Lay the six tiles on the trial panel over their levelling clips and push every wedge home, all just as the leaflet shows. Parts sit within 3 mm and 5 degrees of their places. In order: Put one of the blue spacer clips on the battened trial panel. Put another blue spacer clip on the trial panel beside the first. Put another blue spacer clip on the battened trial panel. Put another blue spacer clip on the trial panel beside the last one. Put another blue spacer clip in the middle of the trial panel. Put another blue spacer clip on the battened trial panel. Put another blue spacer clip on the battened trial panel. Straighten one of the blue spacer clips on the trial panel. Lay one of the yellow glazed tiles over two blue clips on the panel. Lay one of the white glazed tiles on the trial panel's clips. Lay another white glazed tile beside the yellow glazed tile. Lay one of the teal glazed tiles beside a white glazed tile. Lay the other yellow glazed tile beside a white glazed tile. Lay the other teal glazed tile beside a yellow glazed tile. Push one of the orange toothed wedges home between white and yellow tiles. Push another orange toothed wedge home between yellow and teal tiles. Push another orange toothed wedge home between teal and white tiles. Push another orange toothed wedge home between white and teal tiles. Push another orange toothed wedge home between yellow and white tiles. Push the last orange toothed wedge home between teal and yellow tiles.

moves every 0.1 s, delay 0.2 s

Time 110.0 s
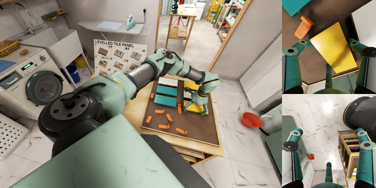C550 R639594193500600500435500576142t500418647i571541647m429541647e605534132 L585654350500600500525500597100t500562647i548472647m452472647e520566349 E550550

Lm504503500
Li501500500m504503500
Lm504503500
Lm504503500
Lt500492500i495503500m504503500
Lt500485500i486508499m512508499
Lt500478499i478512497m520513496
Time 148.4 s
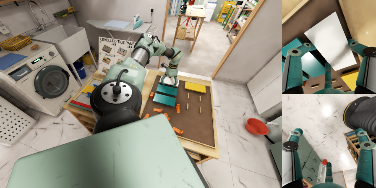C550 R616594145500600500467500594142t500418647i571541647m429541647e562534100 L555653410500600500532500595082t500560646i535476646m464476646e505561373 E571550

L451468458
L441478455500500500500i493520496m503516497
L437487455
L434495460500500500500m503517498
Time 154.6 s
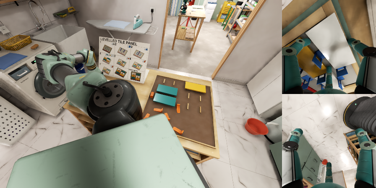C550 R617593146500600500467500594142t500418647i571541647m429541647e563533101 L418651406500600503532497595112t500563647i554469647m443467646e417564340 E571550

L497495491m500501500
L496497488
L495498487
L496499489
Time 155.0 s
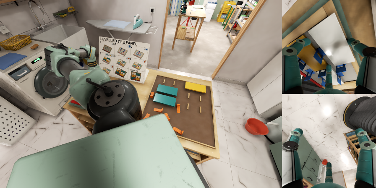C550 R617593145500600500467500594142t500418647i571541647m429541647e563533101 L418648405497600492531509594109t500563647i554469647m447469647e421561346 E571550

L497499492
L498499495
hold
hold
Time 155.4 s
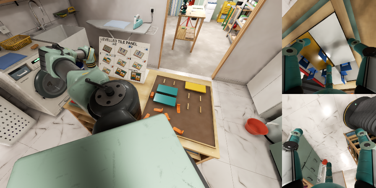C550 R617593146500600500467500594142t500418647i571541647m429541647e563533101 L417648402497600491531509594109t500563647i554469647m446469647e419560343 E571550

hold
hold
hold
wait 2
L500496500
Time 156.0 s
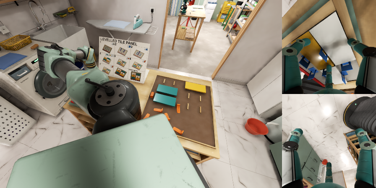C550 R617593146500600500467500594142t500418647i571541647m429541647e563533101 L417648401497600491531509594109t500562647i554469647m446469647e418560343 E571550

L501493501
L506489500
L513486498
L526481496e496488495
L539477495
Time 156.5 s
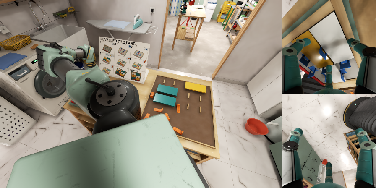C550 R617593145500600500467500594142t500418647i571541647m429541647e563533101 L417646401497600491531509594109t500562647i554469647m446469647e418558343 E571550

L554479493501500499500
L565486491
L572493491502500499500e509498511
L574496491e514504516
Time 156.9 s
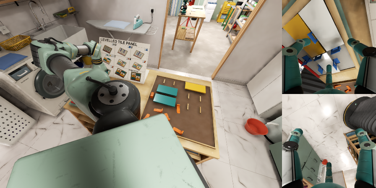C550 R617594146500600500467500594142t500418647i571541647m429541647e563534101 L430640400497600492531509594109t500562647i554469647m446469647e417554342 E571550

L574498491501500499500e518507519
L573499491501500499500e523507523
L573499491501500499500e528505526
L573499491501500499500e531504527
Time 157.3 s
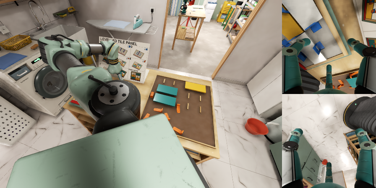C550 R617593146500600500467500594142t500418647i571541647m429541647e563533101 L460637397497600494532507595109t500562647i554469647m446469647e421553347 E571550

L573498491502500499500e537504529
L573498491e541504529
L574498490502500499500e546503529
L573499490
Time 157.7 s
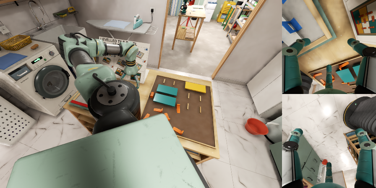C550 R617593145500600500467500594142t500418647i571541647m429541647e563534101 L487638394498600496532505595109t500562647i554469647m446469647e433555357 E571550

L573499491502500499500
L572499491
L572500491501500498500
L571503491501501498500
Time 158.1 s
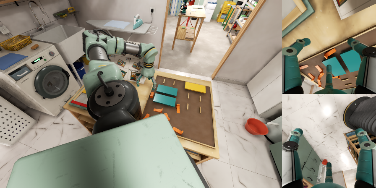C550 R617594145500600500467500594142t500418647i571541647m429541647e563534101 L511638391498600497532503595109t500562647i554469647m446469647e451556368 E571550

L563509492
L553515493502500499500
L537516495
L523513496
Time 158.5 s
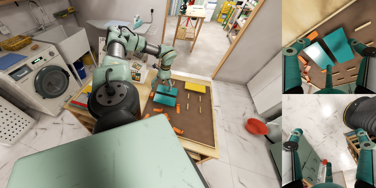C550 R616594145500600500467500594142t500418647i571541647m429541647e562534101 L540641388499600499532501595109t500562647i554469647m446469647e474554374 E571550

L510507498
hold
hold
hold
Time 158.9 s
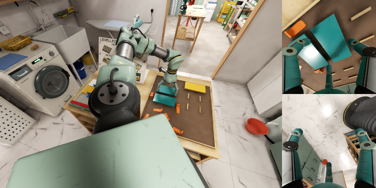C550 R616594145500600500467500594142t500418647i571541647m429541647e562534100 L548645387500600500532500595109t500562647i554469647m446469647e485555375 E571550

hold
hold
hold
L500506501
L500514501
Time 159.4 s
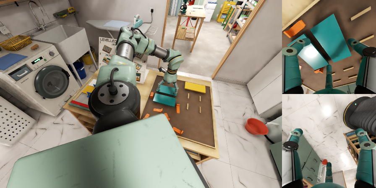C550 R616594145500600500467500594142t500418647i571541647m429541647e562534101 L548645387500600500532500595109t500562647i554469647m446469647e486555375 E571550

L499519501
L499517500t500496500i497501500m504502500
L499512500t500495500i497502500
L499507499i497502500m505502500
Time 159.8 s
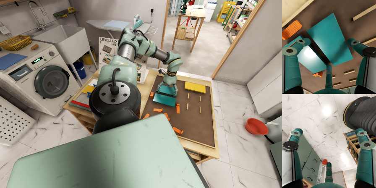C550 R616594145500600500467500594142t500418647i571541647m429541647e562534101 L548651388500600500532500595109t500562647i554469647m446469647e488557375 E571550

L499503499t500502500i497502500m505503500
L499502499i496502500
L499502499m504503500
L499501500i496502500m504503500
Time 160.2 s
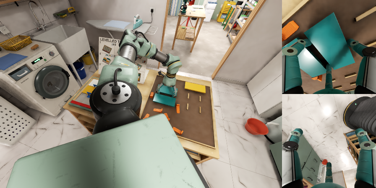C550 R616594145500600500467500594142t500418647i571541647m429541647e562534100 L548654388500600500532500595102t500560647i551471647m451471646e489558375 E571550

Li496502500m500501500
Li496502500m499500500
Li496503500
hold
Li496503500
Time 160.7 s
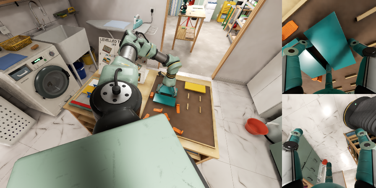C550 R616594145500600500467500594142t500418647i571541647m429541647e562534101 L548654388500600500532500595098t500562647i547472647m453473646e489558375 E571550

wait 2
Lt500493500m504502500
Lt500486500i489507499m513508500
Lt500479499i481512496m521512497
Lt500478499i478515495m521514497
Lt500475498i480516495m518515496
Lt500474498i486517496m512515497
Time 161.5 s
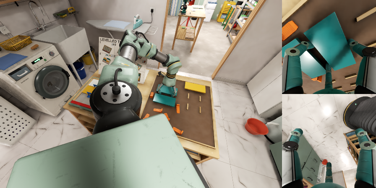C550 R616594145500600500467500594142t500418647i571541647m429541647e562534100 L548654388500600500532500595088t500560647i540474647m459474647e489558375 E571550

Lt500475498i490517497m510515497
L499498499i491518497m509516497
L498494499
L495488498i491519496m508517497
L486477496
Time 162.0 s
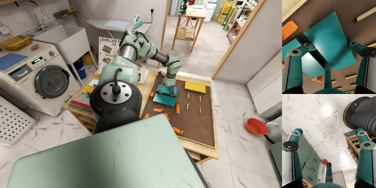C550 R616594145500600500467500594142t500418647i571541647m429541647e562534101 L548654388500600500532500595081t500560646i534475646m465475646e489558375 E571550

L476469494
L460466492i492520496m507517497
L447468490501500500500
L436477491t500475498i493520496m506518497
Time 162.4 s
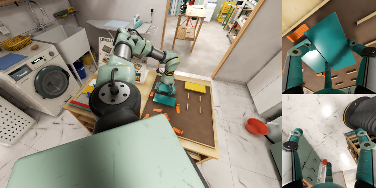C550 R616594145500600500467500594142t500418647i571541647m429541647e562534100 L544648386500600500532500595081t500560646i534475646m465475646e482556375 E571550

L430486494501500500500e430503479
L428495498501500500500i494520496m505518497e431506475
L428498500
L428499504501500500500
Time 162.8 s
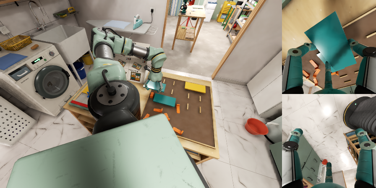C550 R616594145500600500467500594142t500418647i571541647m429541647e562534101 L520639384500600502532498595081t500561646i534476646m464476646e458554371 E571550

L428498507m504518497
L428498509501500500500e450498464
L429498511e454498463
L429499513501499499500
